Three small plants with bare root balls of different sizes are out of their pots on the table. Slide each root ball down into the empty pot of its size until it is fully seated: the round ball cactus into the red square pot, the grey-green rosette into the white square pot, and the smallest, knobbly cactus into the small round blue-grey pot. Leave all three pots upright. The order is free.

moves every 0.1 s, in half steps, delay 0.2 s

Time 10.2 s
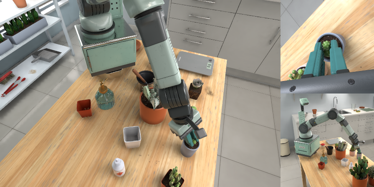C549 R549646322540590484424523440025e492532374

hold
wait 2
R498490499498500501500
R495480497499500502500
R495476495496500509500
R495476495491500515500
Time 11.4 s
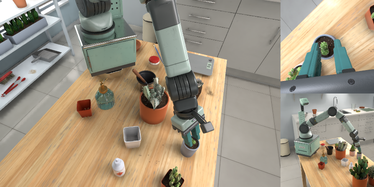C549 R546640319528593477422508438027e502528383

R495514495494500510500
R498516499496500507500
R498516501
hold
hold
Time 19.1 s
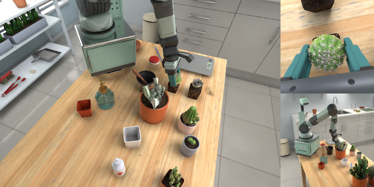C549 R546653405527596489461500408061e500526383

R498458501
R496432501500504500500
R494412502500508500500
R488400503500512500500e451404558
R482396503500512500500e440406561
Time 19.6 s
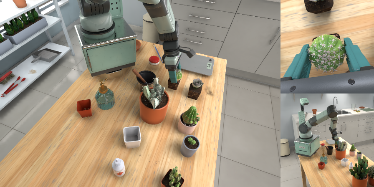C549 R545642405527596488458500409061e489519382

R478396502500514500500e431412568
R473394501500514500500e421420570
R468396496500516500500e414432566
R465402493500516500500
R461408485500516500500
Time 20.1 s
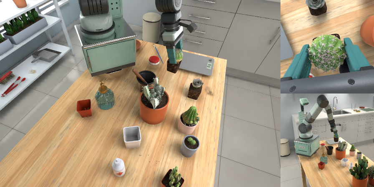C549 R539614405525595484447500415061e469496400

R460416482502516499500e412472544
R458420474502516501500e406494506
R455424464501516502500e405510484
R452426451500518500500e404518480
R446432438500520500500
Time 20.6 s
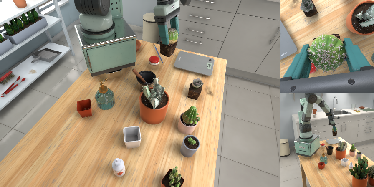C549 R530592402523596482436500423061e450490409

R445442424500520500500
R443452416500520500500
R443468410498520501500
R444482407498522499500
R442494406499522498500
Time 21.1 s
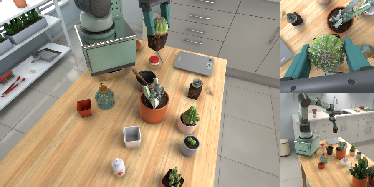C549 R515576384519596479424500435061e427495405

R438506407500520500500
R436522415498520501500
R433536425498520501500e478510502
R428550440500520500500e482504509
R423564458500518500500
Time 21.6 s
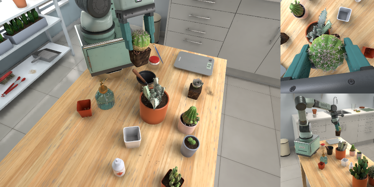C549 R499576360515596475413501451061e416500403

R426572480498516501500
R428580494500518500500
R434584507500518500500
R438588516500516500500
R445590521501514502500e501506487
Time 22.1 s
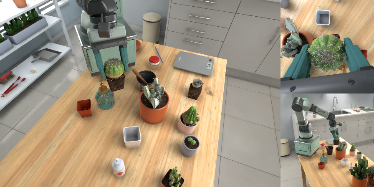C549 R478596351510596472405501468061e410502405

R452594521501512502500e501516471
R459590519500510500500e498526459
R467582517500510500500e488538454
R478566512500508500500
R486546508
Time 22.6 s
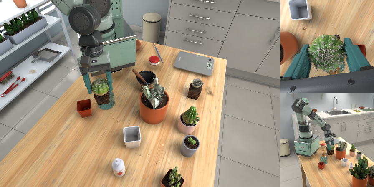C549 R466618355507596471402500478061e410505400

R493526504500502500500
hold
hold
hold
R498490501500496500500
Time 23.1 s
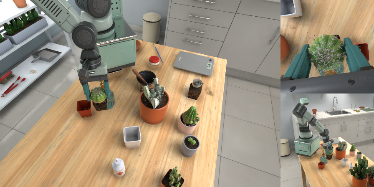C549 R462630357506596471402501482061e407513392

R498480499498492501500
R493482496498488501500
R486490495500484500500
R481496497500476500500
R479500497498470501500
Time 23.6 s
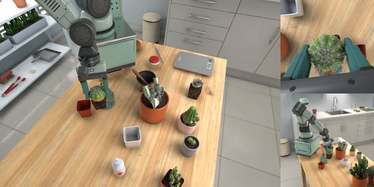C549 R461627357507595471403500477061e407510396

R477502500498466499500e477500523
R478502502498466499500e479502522
R480502501499466498500e485498521
R480502503500464500500e488498518
R481502505498464501500
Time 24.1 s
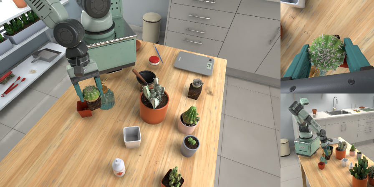C549 R456627356515595473413500451061e403509402

R481502507498464499500
R484502508499464498500
R484500508499464498500
R484500508498464501500
R484502510498462499500
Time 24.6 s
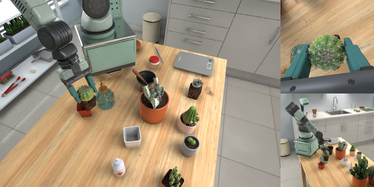C549 R451628358524595479433501426061e396511407

R482502511499464498500
R482500511499464498500
R485500512499464498500
R483502513499464498500
R481504515500464500500
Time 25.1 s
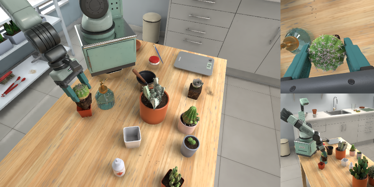C549 R446628361531594487461500408061e381523414

R481502513498464501500
R479504514499464498500
R477506514499466498500
R477508514499468498500
R479506514500472500500
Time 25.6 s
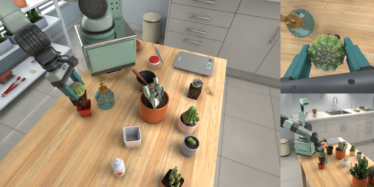C549 R440629365535593499497500400061e371536420

R482506509500480500500
R487504506500486500500
R493502504
hold
hold
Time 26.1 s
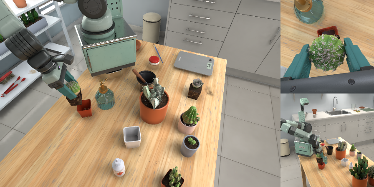C549 R436631367536593506517500401061e369541421

hold
R516506500
R531514500
R527524501
R517534502
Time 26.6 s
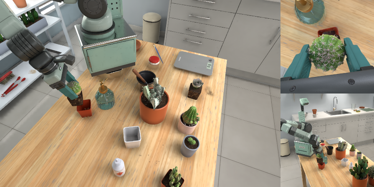C549 R438632367535593506517500402061e369541420

R509544502e496532478
R502550499
R500554500
R500552500
R500542500
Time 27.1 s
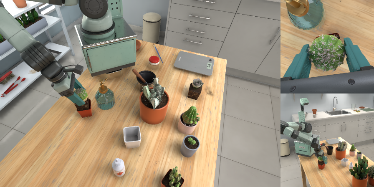C549 R441643368535593506517500402061e369547413

R500528500
R498514501
R500504500
hold
hold
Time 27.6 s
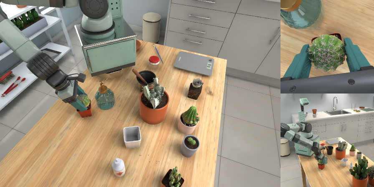C549 R441652368535593506517500402061e369552410

R500502500500500500513
hold
hold
R500500500
hold
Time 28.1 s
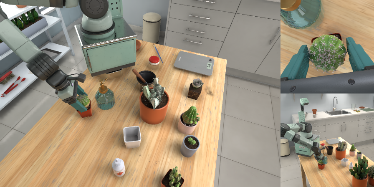C549 R441652368535593506517500402074e369552410

hold
R500482500
R500464500
R501454496
R504452491
R510458475e507488494
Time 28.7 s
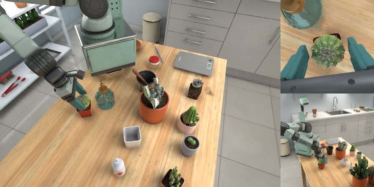C549 R441645367535593506517500402074e370548411

R514470457
R515490457
R514506465
R507514480
R500516494
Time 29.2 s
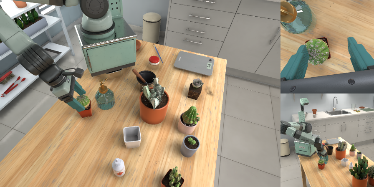C549 R444640359535593506517500402074e372547406

R500510500
hold
hold
R501512502
R501516502
hold
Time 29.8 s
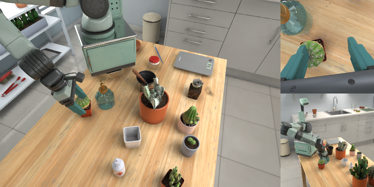C549 R445641358535593507517500402074e373548405

R500516500
hold
hold
hold
R501498502
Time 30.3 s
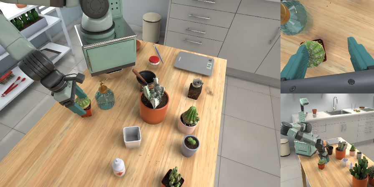C549 R445642358535593508517502402074e373548404

R503480503
R514460507
R526444512498500499494
R541432520
R555424527
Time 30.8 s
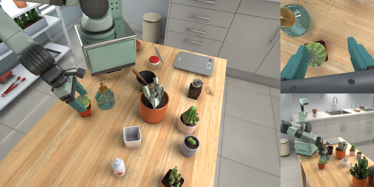C549 R447634359535593506517500402074e374543406

R564424531502500499500
R571426533e526454497
R575430534501500498500e530456494
R577434533e535452493
R580438535e542452487
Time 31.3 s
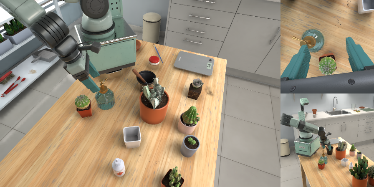C549 R463616367535593506517500401068e380531407

R583442534
R585448533
R588454535499500498500
R594458535
R596466535501500498500
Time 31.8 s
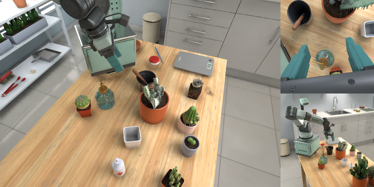C549 R488599377536593506517500401068e396515402

R598472534
R599480532501502498500e589460477
R603490529e598462478
R602500527499500498500e604470477
R602510527e606478478
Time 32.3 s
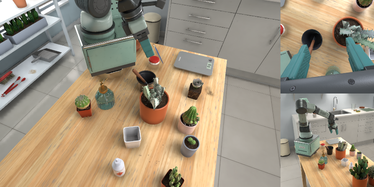C549 R514593386537593507516500401068e419504394

R602520525499500498500e612486479
R596532520e610496479
R593544517499500498500e612506479
R590556513e612516479
R586566511499500498500e610524479
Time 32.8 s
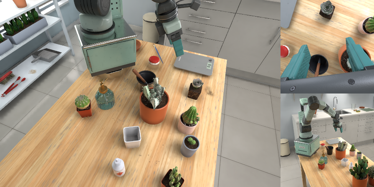C549 R538598392538592507517500401068e443501389

R578576506
R569580504499502498500
R563586502
R556588502499500498500
R550584501
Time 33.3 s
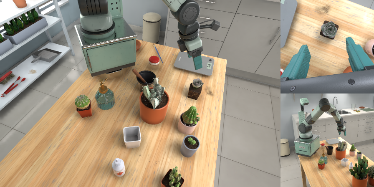C549 R562619394539592506516500401068e478511384

R539574500
R527558499
R516538500
R508520500
hold
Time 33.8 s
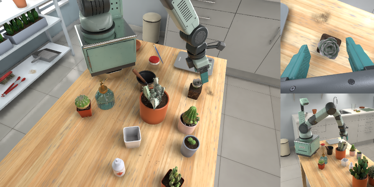C549 R571636395539592506516500401068e494520384

hold
hold
R501514502500500500497
R501530504500500500496
R499544502
R498550501500500500497
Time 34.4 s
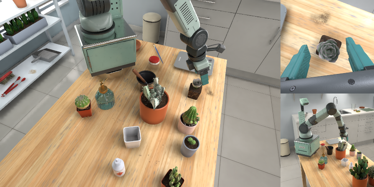C549 R572640395539592506516500401064e499523385

R500546500
R500532500500500500497
R500516500
hold
hold
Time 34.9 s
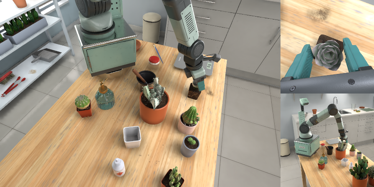C549 R572650396539592507516500401058e507526389

R500500500500500500497
hold
R500500500500500500497
hold
R500500500500500500497
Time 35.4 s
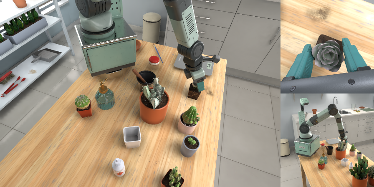C549 R572650396539592506516500401052e507526390

hold
R500500500500500500497
hold
hold
R500500500500500500496
R500500500500500500509
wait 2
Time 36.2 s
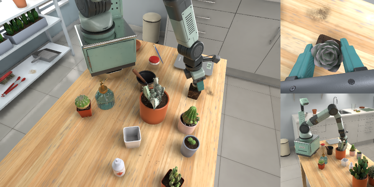C549 R572650396539592507516500401049e507526390

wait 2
R499482498500502500500
R499460498
R500436494500504500500e449472478
R501418487500508500500e439464481
R499406480500510500500
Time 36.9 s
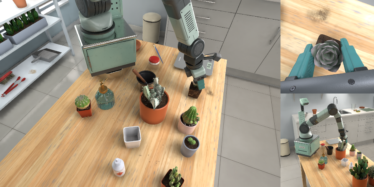C549 R572646395539592506515500401050e504525388

R498398469500512500500
R494398462500514500500
R491402457500516500500
R487402452500516500500
R482408449502516499500
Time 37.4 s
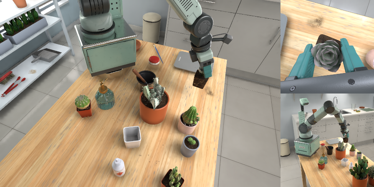C549 R571622389540592502505500400050e486515384

R475412443499518498500
R466418443500520500500
R459418438500520500500
R449424439500520500500
R441436441500520500500
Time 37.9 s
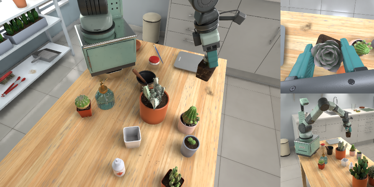C549 R564595373540592495486500401049e466505386

R431440442500520500500
R423448444500522500500e433482520
R415456446500522500500e431484522
R411468453500520500500e430490518
R405474455501522502500e428494517
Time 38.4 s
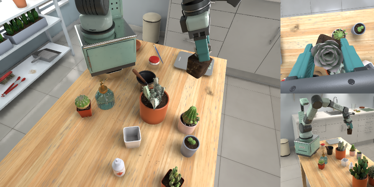C549 R548579358538592488469500405049e452500391

R403484455500522500500
R400494458500520500500
R401506462500520500500
R401516462501520502500
R407534460501520502500
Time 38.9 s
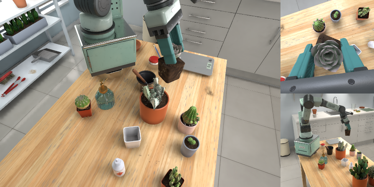C549 R519574345535591480450500414049e431497399

R418550462500520500500
R429568465500520500500
R442582470500518500500
R458592476500516500500
R470600479498516501500
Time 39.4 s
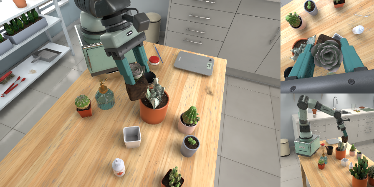C549 R497587335530592474434501424049e423500399

R479604485498514501500
R487600491500512500500
R492594494501512502500
R497582495501510502500
R497560497500506500500
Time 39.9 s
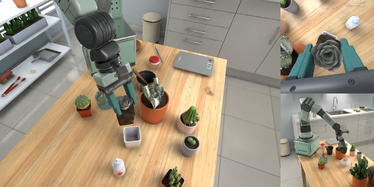C549 R490612331527592471426501433049e430504390

R498542501500504500500
R500516500
R500504500
hold
hold
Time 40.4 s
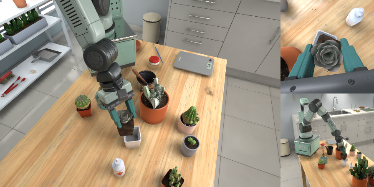C549 R490627330525592469422500437049e444506383

R515504502
R528510503
R528520503
R521530503
R511536503
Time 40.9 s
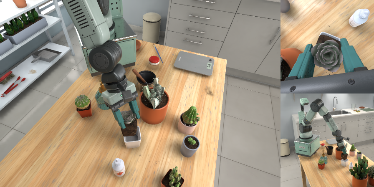C549 R494628330525592469422500437049e448506383

R502538499
R497542497503500497500e529528476
R497548497507500496500e494538462
R497550497e508538467
R500546500e536534480
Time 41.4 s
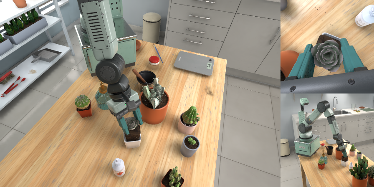C549 R495639330526592471422503437049e465511380

R500534500e539524490
R500522500e529518492
R500512500
hold
hold
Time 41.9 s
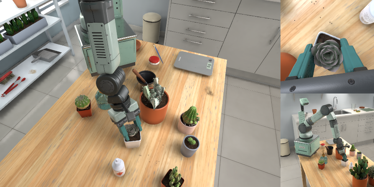C549 R495649330527592472422504437049e471519374

R500500500500500500513
hold
hold
hold
hold
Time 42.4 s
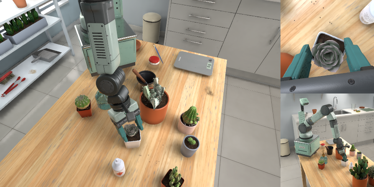C549 R495649330527592472422504437062e471519374

hold
R500486500
R499470498
R495460495
R490458492499500502500
R481466482
R474478474497500503500
